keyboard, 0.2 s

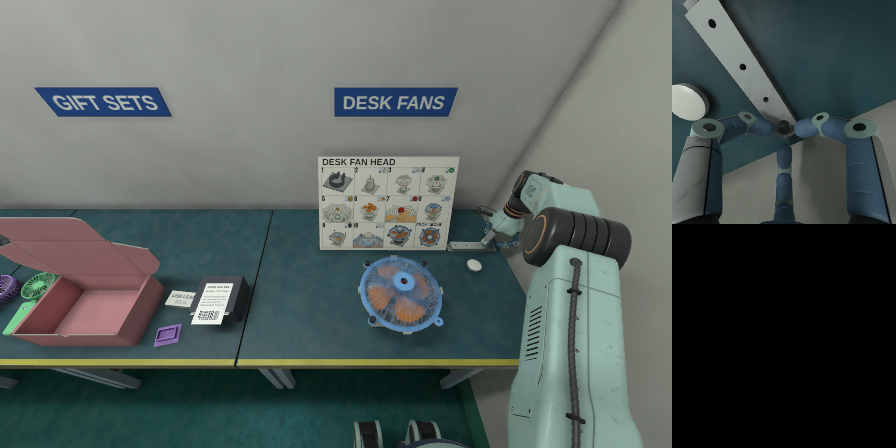R 539 680 529, 0 100 0, 87 0 49, 26, tips 0 -21 133, 18 11 133, -18 11 133. Base. Camera 708, 0 74 67, 100 0 0

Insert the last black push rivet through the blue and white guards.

> f9
